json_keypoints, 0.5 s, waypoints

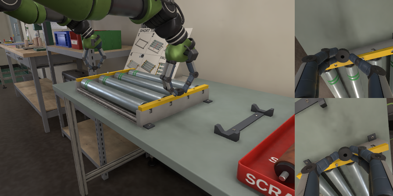R 481 -173 920, 0 0 -100, -95 31 0, 23, tips 0 -19 143, 12 21 146, -12 21 146. L 483 383 919, 0 1 -100, 92 -38 -1, 23, tips 0 19 144, 12 -21 146, -12 -21 146. Base. Camera 16 -572 1111, 61 72 -34, 76 -65 -3
{"right": {"points": [480.3, -173.3, 1039.7, 501.1, -179.7, 919.7, 460.0, -166.5, 919.7], "thumb": [0.0, -19.1, 143.0], "index": [11.5, 20.8, 145.9], "middle": [-11.5, 21.4, 145.8]}, "left": {"points": [483.3, 382.6, 1039.3, 502.7, 375.0, 919.1, 462.8, 391.6, 919.4], "thumb": [0.0, 19.3, 143.8], "index": [11.5, -21.0, 145.8], "middle": [-11.5, -21.1, 146.1]}, "base": [0.0, 0.0, 0.000]}

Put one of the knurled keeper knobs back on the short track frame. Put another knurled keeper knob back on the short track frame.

{"right": {"points": [527.3, -128.6, 1033.2, 541.4, -128.3, 913.3, 513.2, -128.2, 913.2], "thumb": [0.0, 8.0, 129.9], "index": [11.5, -4.7, 134.7], "middle": [-11.5, -4.9, 135.2]}, "left": {"points": [530.1, 339.8, 1033.3, 544.1, 340.7, 913.3, 515.7, 339.3, 913.4], "thumb": [0.0, -2.2, 134.3], "index": [11.5, -1.6, 138.8], "middle": [-11.5, -1.2, 138.1]}}
